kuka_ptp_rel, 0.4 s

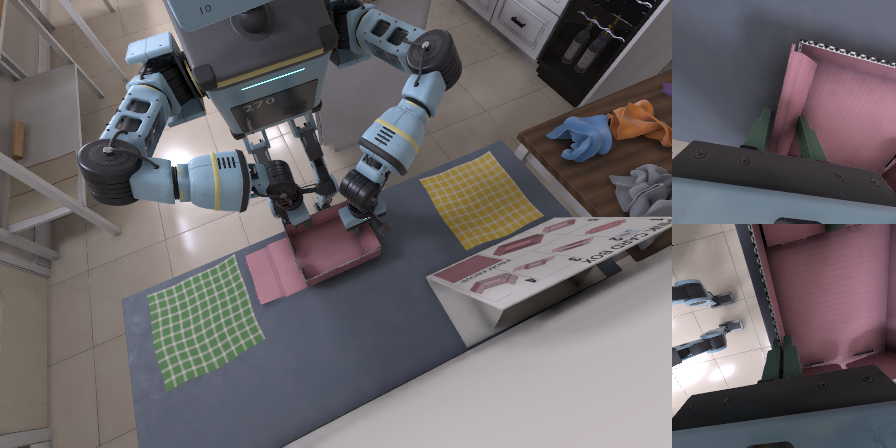R joints 134 24 -117 113 91 -57 -4, 447 -57 42, 7 14 -99, 100 1 7, 2. L joints 134 15 -123 89 105 -66 67, 531 86 34, 0 6 -100, 1 -100 -6, 36. Torso joints 377. Base. Camera 869 -93 819, -44 13 -89, 39 92 -6

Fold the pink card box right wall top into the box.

R: GRIP(0.0)
L: PTP_REL {A1 -0.77, A2 -2.27, A3 -0.89, A4 -1.83, A5 -0.49, A6 -1.74, A7 0.59}
L: GRIP(35.5)
